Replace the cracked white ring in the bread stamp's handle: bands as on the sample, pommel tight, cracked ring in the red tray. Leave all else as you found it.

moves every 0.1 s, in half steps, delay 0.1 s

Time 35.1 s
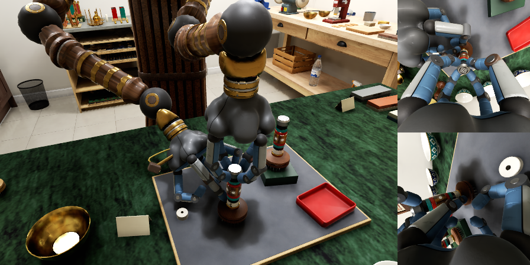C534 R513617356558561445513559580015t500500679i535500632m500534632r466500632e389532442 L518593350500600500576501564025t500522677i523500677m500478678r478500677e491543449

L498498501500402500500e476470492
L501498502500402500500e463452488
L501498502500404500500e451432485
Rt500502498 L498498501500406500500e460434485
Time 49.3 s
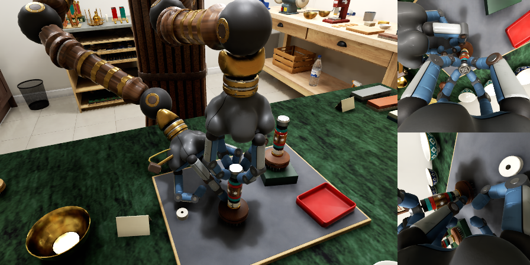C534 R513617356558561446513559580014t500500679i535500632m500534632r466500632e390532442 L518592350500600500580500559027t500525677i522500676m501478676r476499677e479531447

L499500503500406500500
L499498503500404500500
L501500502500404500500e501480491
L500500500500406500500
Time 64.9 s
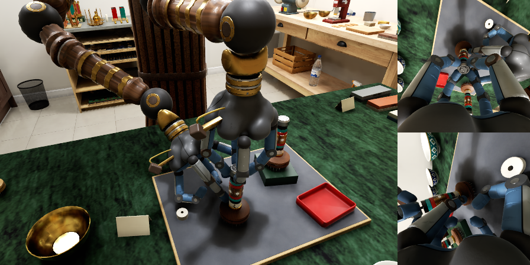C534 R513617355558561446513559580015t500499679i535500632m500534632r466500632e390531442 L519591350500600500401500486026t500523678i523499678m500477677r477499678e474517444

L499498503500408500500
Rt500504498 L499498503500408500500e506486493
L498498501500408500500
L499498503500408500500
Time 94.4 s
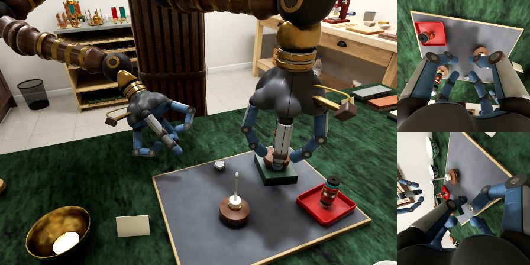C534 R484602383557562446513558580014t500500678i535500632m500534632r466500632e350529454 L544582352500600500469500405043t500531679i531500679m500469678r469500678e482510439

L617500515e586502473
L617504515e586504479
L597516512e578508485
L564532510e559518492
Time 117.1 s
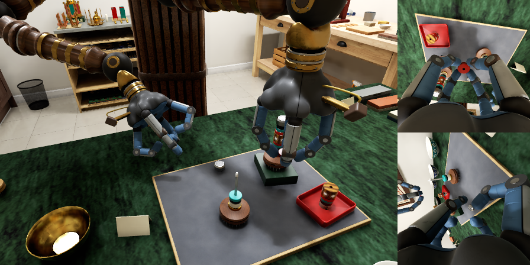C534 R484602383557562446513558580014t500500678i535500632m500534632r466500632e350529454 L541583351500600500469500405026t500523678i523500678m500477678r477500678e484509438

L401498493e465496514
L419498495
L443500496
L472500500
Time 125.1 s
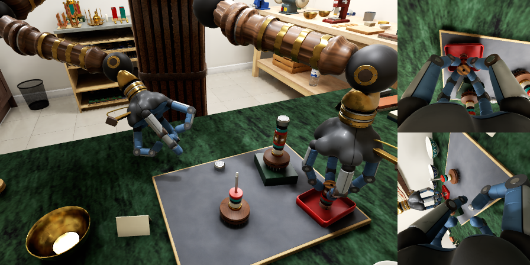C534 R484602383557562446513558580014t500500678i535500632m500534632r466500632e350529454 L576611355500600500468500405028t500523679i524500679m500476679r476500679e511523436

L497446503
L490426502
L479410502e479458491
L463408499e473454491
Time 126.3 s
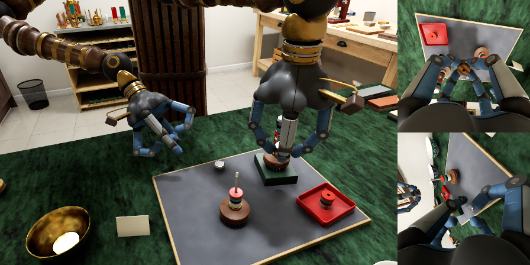C534 R484602383557562446513558580014t500500678i535500632m500534632r466500632e350529454 L540580351501600500469500405028t500524679i524500679m500476679r476500679e483508439

L408498495501502502500
L428498496
L450498498
L477498500
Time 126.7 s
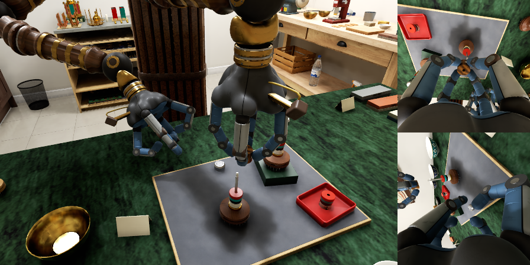C534 R484602383557562446513558580014t500500678i535500632m500534632r466500632e350529454 L521580350500600500468500405028t500524679i524500679m500476679r476500679e473508443

L494498502
hold
hold
hold
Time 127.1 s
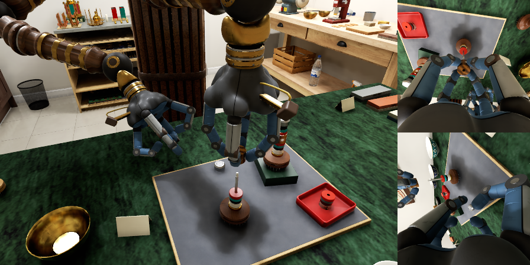C534 R484602383557562446513558580014t500500678i535500632m500534632r466500632e350529454 L519580349500600500468500405028t500524679i524500679m500476679r476500679e472508443

hold
L503500503
hold
L503498503
hold
Lt500495497i494501497
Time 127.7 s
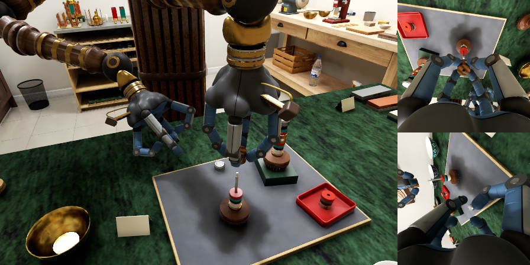C534 R484602383557562446513558580014t500500678i535500632m500534632r466500632e350529454 L520580349500600500468500405028t500524679i524500679m500476679r476500679e472508443

L501500502
L501514502
L501530504
L501534504
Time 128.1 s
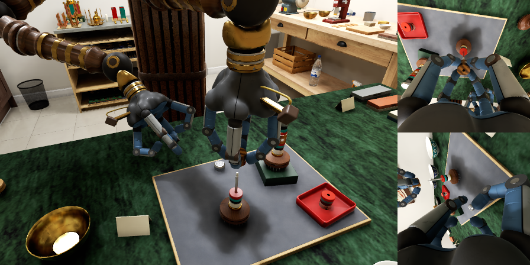C534 R484602383557562446513558580014t500500678i535500632m500534632r466500632e350529454 L520582349500600500468500405028t500523678i524500679m500476679r476500679e472509443

L501526502
L503520501e512506498
L501516504
L501508504
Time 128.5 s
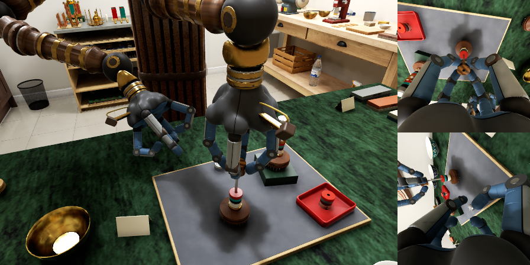C534 R484602383557562446513558580014t500500678i535500632m500534632r466500632e350529454 L520588349500600500468500405028t500523678i524500679m500476679r476500679e473512443

hold
hold
hold
L501516502
L501534502
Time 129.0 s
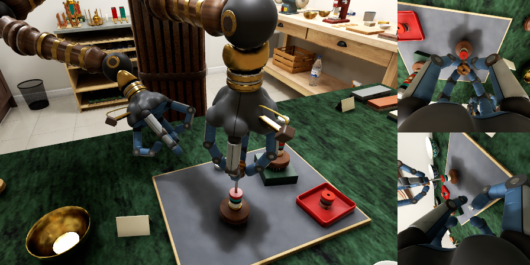C534 R484602383557562446513558580014t500500678i535500632m500534632r466500632e350529454 L520589349500600500468500405028t500523678i524500678m500476679r476500679e473512443

L501546504
L501546504
L501540504
L503528503t500497498i496500498m500504498r505501497
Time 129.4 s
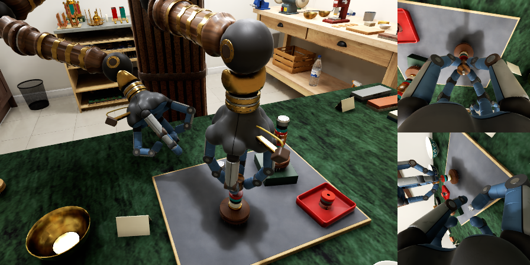C534 R484602383557562446513558580014t500500678i535500632m500534632r466500632e350529454 L519600349500600501468501405028t500523678i524500679m500476679r476500679e475517444

L501514504498498501500t500499499i498500499m500501499r502500499
L501504502t500501500i501500500m500499500r499500500
Lt500501500i501500500m500499500r499500500
Lt500502500i502500500m500498500r498500500
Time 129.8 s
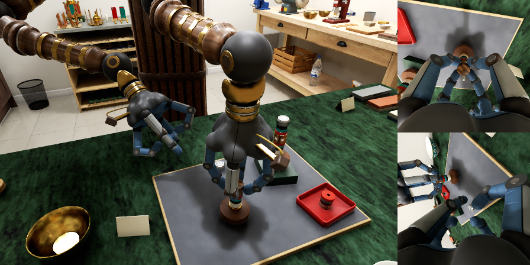C534 R484602383557562446513558580014t500500678i535500632m500534632r466500632e350529454 L520603349500600500469500405030t500525678i525500679m500475679r475500679e476520444

Lt500502500i502500500m500497500r497500500
L501492504500498500500t500502500i502500500
L501466504t500504500i505500500m500495500r495500500e503480492
L501440504t500504500i505500500e497466493
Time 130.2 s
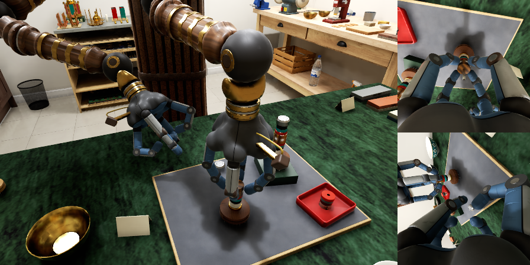C534 R484602383557562446513558580014t500500678i535500632m500534632r466500632e350529454 L520602349500600500469500405036t500527678i527500679m500472679r472500679e476519444

L503426503
L512426504
L548442507t500501501r499500500
L585462510e544482476
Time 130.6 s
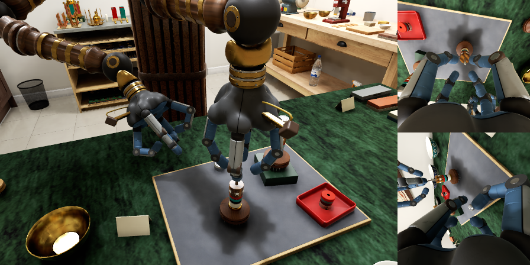C534 R484602383557561446513558580014t500500678i535500632m500534632r466500632e350529454 L522586350500600499469499405042t500531678i531500679m500469679r469500679e473512443

L610480513e560490472
L618490512500502500500e572498470
L624500514e579504471
L622508515e582506474
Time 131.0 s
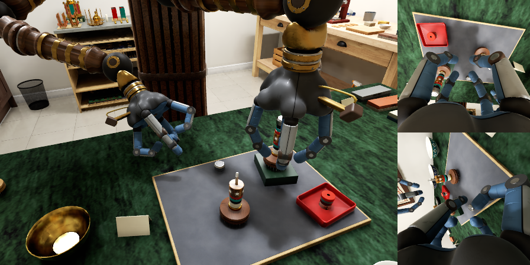C534 R484602383557562446513558580014t500500678i535500632m500534632r466500632e350529454 L546583352500600500468500405043t500532679i532500679m500469679r468500679e483509439

L615524513e586514479
L606544513e590522482
L586572512e579534493
L559590509
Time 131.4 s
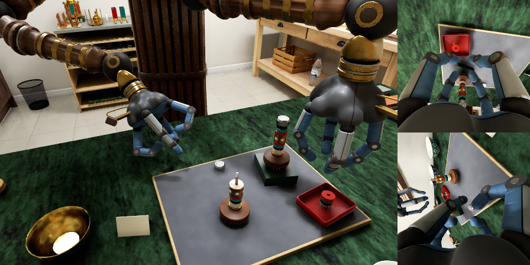C534 R484602383557562446513558580014t500500678i535500632m500534632r466500632e350529454 L571590354499600500468500405043t500532679i532500679m500469679r468500679e501512434

L528584506
L506564504
L497532503
L494508502
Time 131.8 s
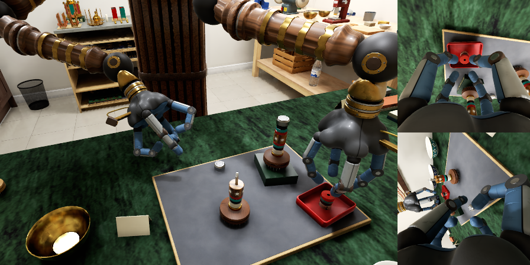C534 R485602383557562446513558580014t500500678i535500632m500534632r466500632e350529454 L577608355500600501468500405043t500532679i532500679m500469679r468500679e511521435

hold
hold
hold
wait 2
L497496503
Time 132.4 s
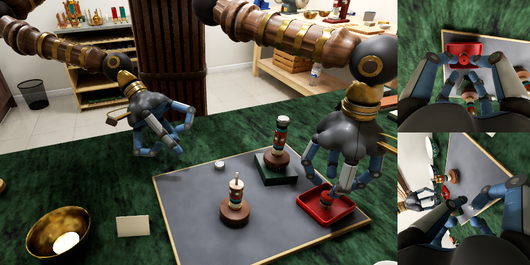C534 R485602383557562446513558580014t500500678i535500632m500534632r466500632e350529454 L577608355500600500469500405043t500532679i532500679m500469679r468500679e510521435

hold
hold
hold
L501520502t500498500i499500500m500501500r501500500
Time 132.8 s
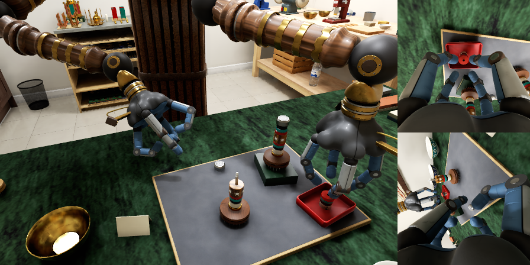C534 R484602383557562446513558580014t500500678i535500632m500534632r466500632e350529454 L576608355500600500469500405043t500532679i532500679m500469679r468500679e510521435

L501542502t500495498i494500498m500505498r506500498
L501546504t500498500i498500500m500502500r502500500
L499536503t500498499i498500499m500502499r502500499
L499520503t500496499i495500498m500505498r505500498
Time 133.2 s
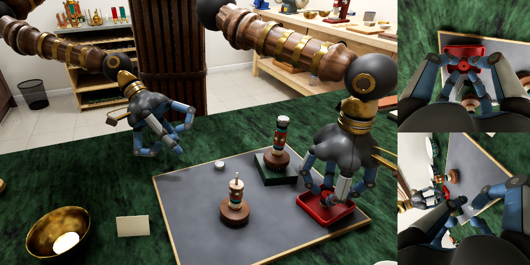C534 R484602383557562446513558580014t500500678i535500632m500534632r466500632e350529454 L576616355500600500469500405038t500528678i529500678m500471678r471500678e513525436

Lt500499500i500499500m500500501r501500500
Lt500498499i496500499m500503499r503500499
Lt500500501i502500502m500498502r498500502
Lt500495501i496500501m500504501r504500501
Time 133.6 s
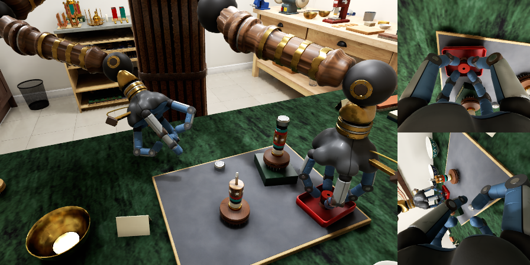C534 R484602383557562446513558580014t500500678i535500632m500534632r466500632e350529454 L576618355500600500469500405033t500526678i526500677m500473677r474500677e513526437

Lt500492501i492500501m500509501r508500501
Lt500498499i496500498m500504498r504500498
Lt500497497i493500496m500507496r506500496
hold
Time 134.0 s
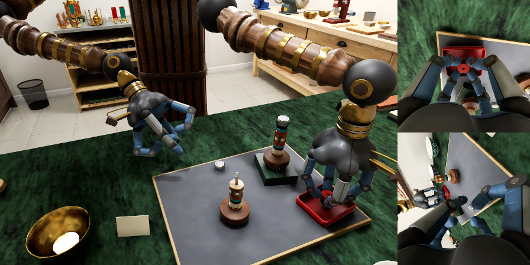C534 R484602383557562446513558580014t500500678i535500632m500534632r466500632e350529454 L576618355500600500469500405027t500523679i523500679m500476679r476500679e513526437

Li495499497m500506497
L499494503i495499498
L499492503e511492496
L499488503e509488495
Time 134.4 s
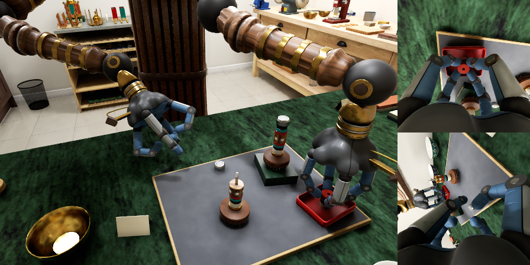C534 R485602383557562446513558580014t500500678i535500632m500534632r466500632e350529454 L576617355500600500469500405026t500522678i523500678m500476678r477500677e513526436

L500482504r504500499
L499464503
L496444501
L490422502
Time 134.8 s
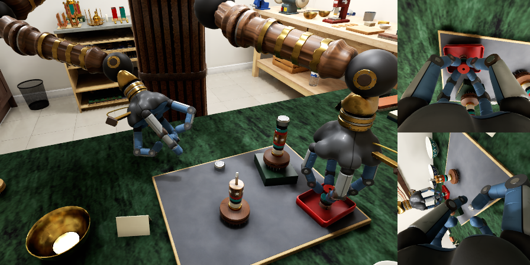C534 R485602383557562446513558580014t500500678i535500632m500534632r466500632e350529454 L576612355500600500468500405026t500522678i523500678m500476678r477500678e511524436

L482408503
L466406500e471456492
L450414498e464456495
L431430494e458470501
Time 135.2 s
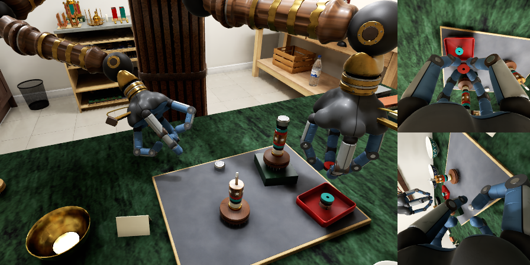C534 R485602383557562446513558580014t500500678i535500632m500534632r466500632e350529454 L571593354500600499468499405026t500522678i523500678m500476678r477500678e504515435

L416448494i494500498r505500498e453476505
L406470496
L402484495
L401494493
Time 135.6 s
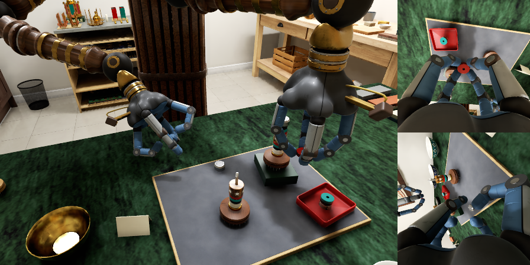C534 R484602383557562446513558580014t500500678i535500632m500534632r466500632e350529454 L551583353500600499469499405026t500522678i523501678m500476678r477500678e490510436

L401496493e458496514
L401498493e459494516
L405498492e468498512
L425500495e478500511
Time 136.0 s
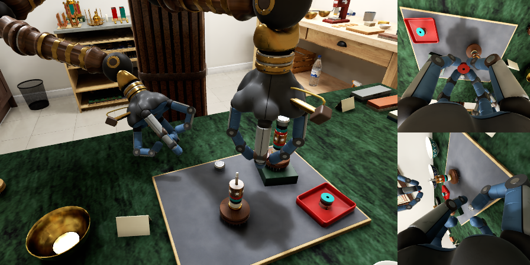C534 R484602383557562446513558580014t500500678i535500632m500534632r466500632e350529454 L529583350500600500469500405026t500522678i523501678m500476678r477500678e477509441

L450498498
L477498500
hold
L503500503
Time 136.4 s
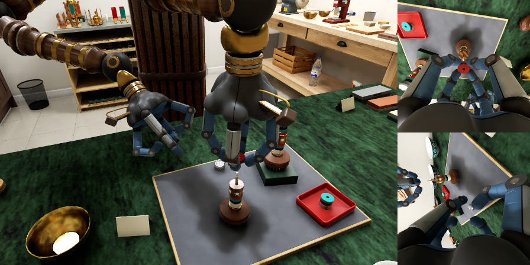C534 R484602383557562446513558580014t500500678i535500632m500534632r466500632e350529454 L519583349500600500469500405026t500522678i523501678m500476678r477500678e472509444

hold
hold
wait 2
L503498503
hold
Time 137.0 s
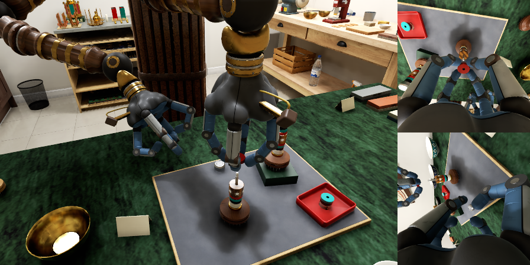C534 R484602383557562446513558580014t500500678i535500632m500534632r466500632e350529454 L519583349500600500469500405026t500522678i523501678m500476678r477500678e472509443

hold
hold
L501514502
L501530502
L503534501t500498499i494500496m499505498r506501497
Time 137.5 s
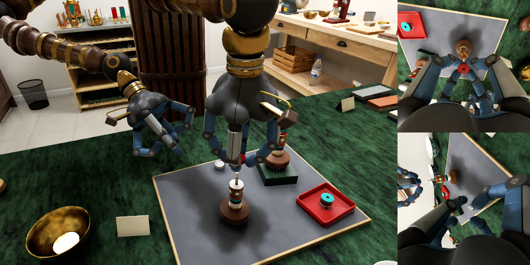C534 R484602383557562446513558580014t500500678i535500632m500534632r466500632e350529454 L520584349500600500468500405026t500522678i523501678m500476678r477500678e472510443

L503528501
L501522504
L501516504
hold
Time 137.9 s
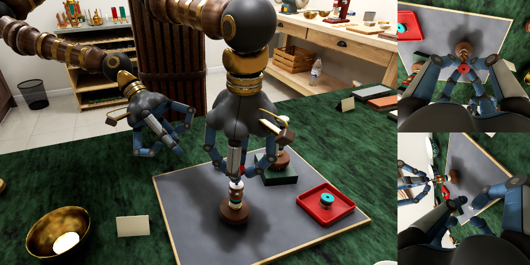C534 R484602383557562446513558580014t500500678i535500632m500534632r466500632e350529454 L520591349500600500469500405027t500523678i523501677m499477678r477501678e474514444

L501500504
hold
hold
L501516502
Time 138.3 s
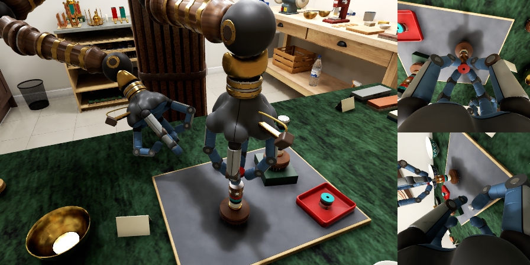C534 R484602383557562446513558580014t500500678i535500632m500534632r466500632e350529454 L520592349500600500469500405027t500523678i523501677m499477678r477501678e474514444

L501532502
L501534504
L501526504i496500499m501503499r504499498e515508494
L501512502t500499500i499500500m500501500r502500500
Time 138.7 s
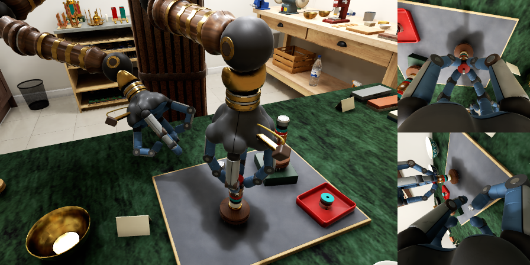C534 R484602383557562446513558580014t500500678i535500632m500534632r466500632e350529454 L520599349500600500469500405027t500523678i523501677m499477678r477501678e475517444

L501500502500498500500t500501500i501500500m500499500r499500500
L501500504500500500500t500502500
Lt500502500i502500500m500498500r498500500
Lt500503500i502500500m500497500r497500500
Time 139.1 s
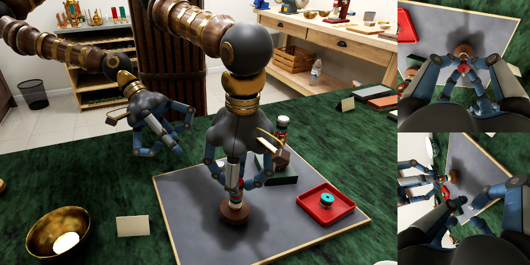C534 R484602383557562446513558580014t500500678i535500632m500534632r466500632e350529454 L520600349500600500469500405030t500525678i524501678m500475678r475501678e475517444

L501492504500498500500t500502500m500498500
L501462504t500505500i505500500m500495500r495500500
L503426503r495499500
L516400502t500504501i505499501
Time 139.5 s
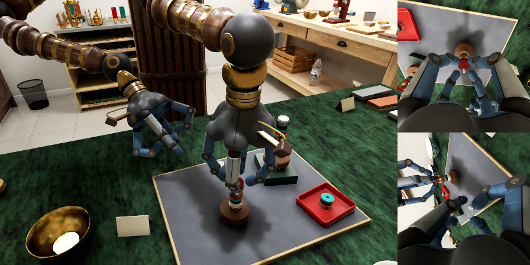C534 R484602382557562446513558580014t500500678i535500632m500534632r466500632e350529454 L520594349500600500469500405038t500529678i528501678m500471678r471501678e474516444

L536390505e516448481
L573410510e537454473
L606438513m500499500e557466469
L627470513e575484467
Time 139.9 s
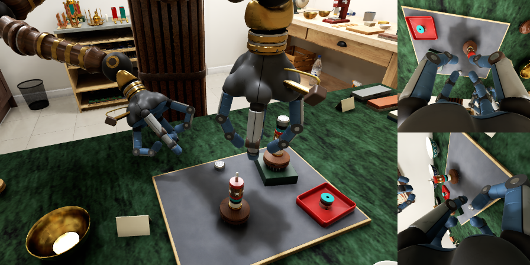C534 R484602383558561446513558580014t500500678i535500632m500534632r466500632e350529454 L531573351500600500469500405043t500532679i531500679m500469679r469500678e475506441

L632492513500502500500e584498467
L630516514500502500500e590510472
L622536515e590522478
L604566513e586534484
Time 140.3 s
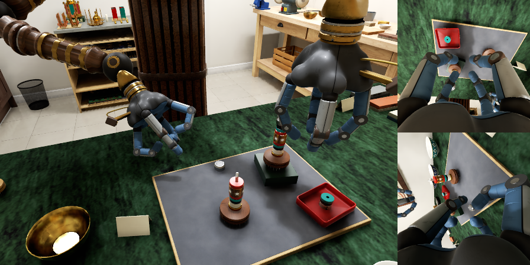C534 R484602383557562446513558580014t500500678i535500632m500534632r466500632e350529454 L560574353500600500468500405043t500532679i531500679m500469679r469500678e491504435

L582592511e576546492
L552612508e559558503
L528620506e548560507
L510604505e536552510
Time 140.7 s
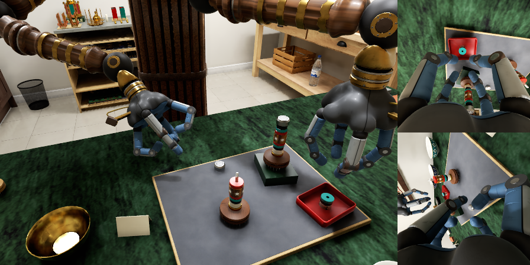C534 R485602383557562446513558580014t500500678i535500632m500534632r466500632e350529454 L576599355499600501468501405043t500532679i531500679m500468679r469500678e509516434

L499576503e526540507
L494540502
hold
hold
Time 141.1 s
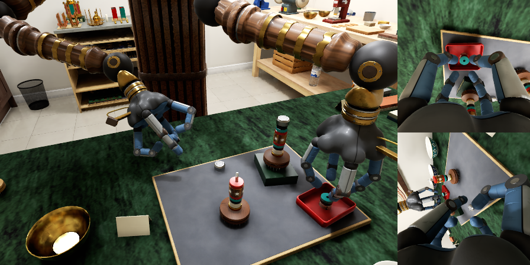C534 R485602383557562446513558580014t500500678i535500632m500534632r466500632e350529454 L577610355500600500468500405043t500532679i531500679m500468679r469500678e511522435

hold
hold
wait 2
L497498503
hold
